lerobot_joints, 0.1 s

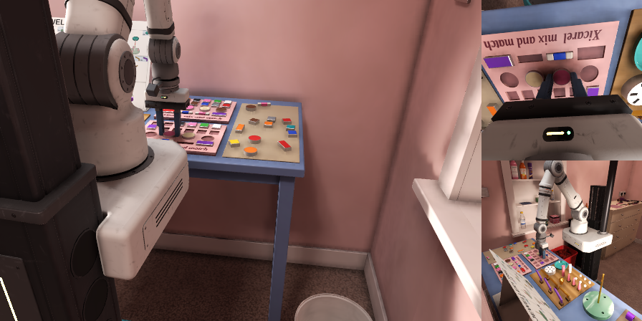R joints -5 34 133 0 13 0, 432 30 804, -1 0 -100, -7 100 0, 35. Torso joints 500. Base. Camera -483 -346 1229, 87 16 -47, 20 -98 2
{"j1.pos": -4.6, "j2.pos": 34.2, "j3.pos": 133.1, "j4.pos": 0.5, "j5.pos": 13.2, "j6.pos": 0.1, "grip.pos": 32, "t1.pos": 499.6, "forward.pos": 0.0, "left.pos": 0.0, "turn_left.pos": 0.0}

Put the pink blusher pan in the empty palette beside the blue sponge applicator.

{"j1.pos": -4.6, "j2.pos": 34.2, "j3.pos": 133.0, "j4.pos": 0.4, "j5.pos": 13.1, "j6.pos": 0.2, "grip.pos": 45, "t1.pos": 499.5, "forward.pos": 0.0, "left.pos": 0.0, "turn_left.pos": 0.0}
